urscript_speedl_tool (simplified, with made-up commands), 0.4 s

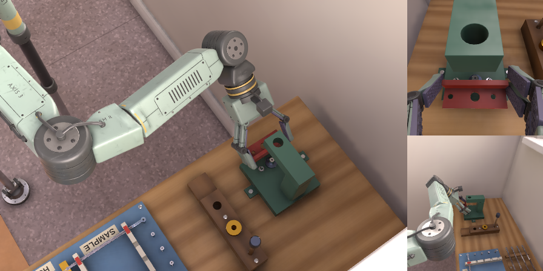R 144 1145 434, 40 71 -58, -83 0 -56, 92. Camera 1218, 0 93 38, 100 0 0

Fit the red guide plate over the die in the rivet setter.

speedl(in_tool([0.043, 0.000, 0.056, 0.00, 0.00, 0.00]), a=5)
rq_move(69)
